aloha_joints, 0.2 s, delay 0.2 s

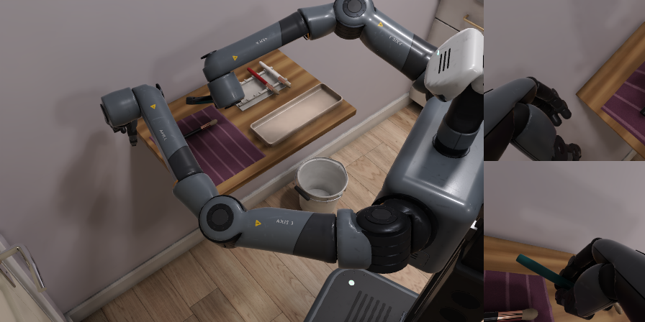R joints 105 34 -101 72 -108 90 -64, 649 -85 915, 14 -12 -98, 54 -82 17, 0, tips 17 43 121, 24 56 124, 6 53 123, -13 42 57. L joints 72 37 -46 59 71 -66 -3, 773 149 940, -1 1 -100, -84 55 1, 37, tips 17 -20 124, 26 -74 124, 6 -73 124, -13 -40 67. Torso joints 558. Base. Camera 61 722 1887, 34 -53 -78, -85 -52 -1
[1.256, 0.644, -0.807, 1.036, 1.245, -1.154, -0.046, 0.38, 0.017, -0.020, 0.124, 0.026, -0.074, 0.124, 0.006, -0.073, 0.124, -0.013, -0.040, 0.067, 1.836, 0.594, -1.770, 1.255, -1.892, 1.571, -1.123, 0.00, 0.017, 0.043, 0.121, 0.024, 0.056, 0.124, 0.006, 0.053, 0.123, -0.013, 0.042, 0.057, 0.558, 0.000, 0.000, 0.000]

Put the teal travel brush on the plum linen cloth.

[1.257, 0.644, -0.807, 1.035, 1.245, -1.154, -0.046, 0.38, 0.017, -0.020, 0.124, 0.026, -0.073, 0.124, 0.006, -0.074, 0.124, -0.013, -0.040, 0.067, 1.870, 0.537, -1.785, 1.343, -2.053, 1.334, -1.317, 0.00, 0.018, 0.043, 0.122, 0.024, 0.055, 0.124, 0.006, 0.053, 0.124, -0.013, 0.042, 0.056, 0.558, 0.000, 0.000, 0.000]
